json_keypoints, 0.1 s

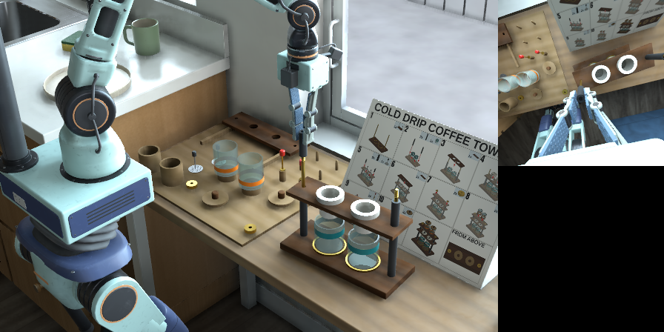R 398 -260 1036, 0 0 -100, 1 -100 0, 17. Base. Camera -690 -1292 1881, 57 63 -53, 73 -69 -4
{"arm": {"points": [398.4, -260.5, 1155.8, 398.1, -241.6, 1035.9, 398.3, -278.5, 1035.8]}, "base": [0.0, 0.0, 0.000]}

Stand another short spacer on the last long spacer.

{"arm": {"points": [398.3, -260.5, 1137.8, 398.2, -246.1, 1017.9, 398.3, -274.1, 1017.8]}}
